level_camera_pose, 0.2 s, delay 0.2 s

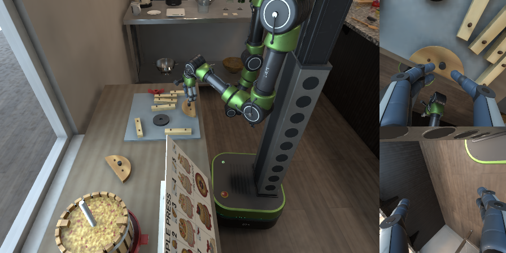R 472 1016 1203, 76 64 8, -65 75 12, 126, tips 0 -75 146, 12 74 147, -12 74 147. L -6 738 1059, 0 100 0, -45 0 89, 30, tips 0 24 146, 12 -23 147, -12 -23 147. Base. Camera 1604, 0 67 75, 100 0 0
R618754551576564508435575512126t500500500i500500500m500500500 L499684515500600500455500589030t500500500i500500500m500500500 B500500500

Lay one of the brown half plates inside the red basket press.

L499692515500600500455500589030i500499500m500499500
